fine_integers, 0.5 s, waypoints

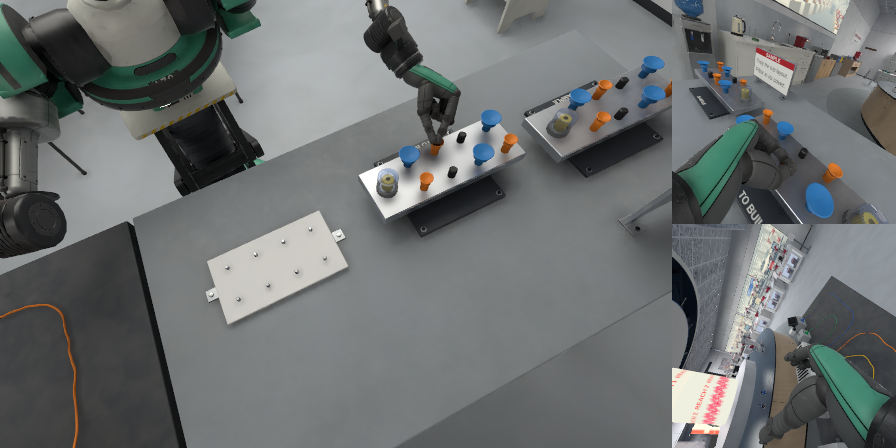R 425 -485 493, 95 -30 10, -26 -91 -32, 96, tips 15 -12 123, 21 106 124, 4 106 125, -13 107 122, -28 104 102. L 544 392 105, 64 -44 -64, -57 -82 -1, 0, tips 20 -39 124, 18 -49 125, 6 -45 63, -10 -42 56, -22 -42 51. Base. Camera 849 22 665, -41 17 -90, 53 85 -8
42461,-48455,49253,-20002,6534,-23165,9600,1493,-1204,12306,2112,10564,12424,394,10632,12533,-1255,10667,12163,-2814,10435,10223,54406,39191,10482,25137,-7926,11914,0,2002,-3948,12417,1771,-4900,12487,636,-4467,6262,-976,-4189,5614,-2196,-4177,5111,0,0,0

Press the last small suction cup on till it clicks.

42395,-48473,49299,-19988,6538,-23173,9600,1492,-1200,12307,2112,10562,12425,393,10631,12533,-1256,10666,12164,-2814,10435,10224,51263,38624,16006,25157,-7948,11922,4146,1513,-435,12489,1537,-8627,12617,629,-4436,7011,-985,-4135,6275,-2106,-3790,5747,-7,7,5
